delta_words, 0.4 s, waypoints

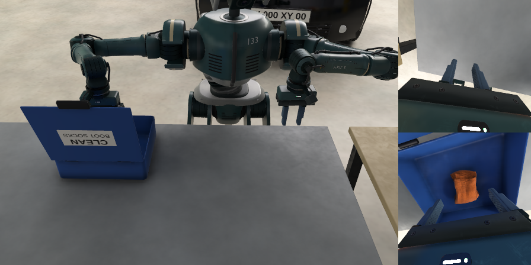R -310 709 976, 0 100 -3, -100 0 3, 107. L 288 698 983, -1 100 1, -100 -1 -3, 36. Base. Camera 831, -1 60 80, 100 1 0

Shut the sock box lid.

R left 1 up 131 near 62 tipnear 13 L right 0 B500500500
